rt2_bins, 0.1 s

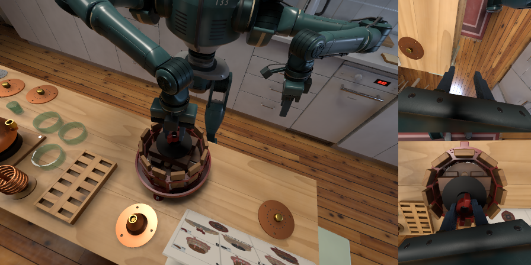R 486 8 204, 0 0 -100, -6 100 0, 31. L 308 336 240, 3 19 -98, -99 16 0, 42. Base. Camera 796 91 653, -60 -2 -80, -18 98 11

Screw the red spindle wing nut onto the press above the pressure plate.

0 128 128 128 128 128 85 254 128 128 128 128 128 128 157 128 128 128
